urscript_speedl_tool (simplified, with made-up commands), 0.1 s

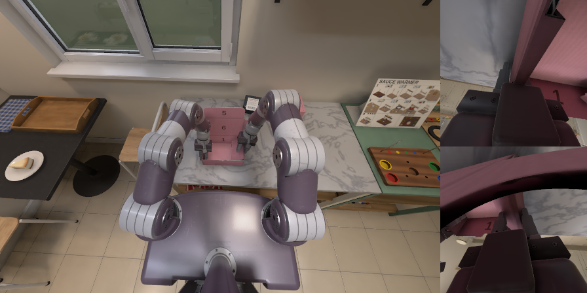R 122 786 437, -20 96 -17, 98 20 -6, 35. L -99 839 414, -6 94 -32, 100 5 -4, 20. Base. Camera 860, 0 86 51, 100 0 0

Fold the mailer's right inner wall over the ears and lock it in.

right: speedl(in_tool([-0.038, 0.021, 0.070, -0.50, -0.33, 0.06]), a=5)
right: rq_move(168)
left: speedl(in_tool([0.000, 0.000, 0.000, 0.00, 0.00, 0.00]), a=5)
left: rq_move(200)
set_base([0.000, 0.000, 0.00])
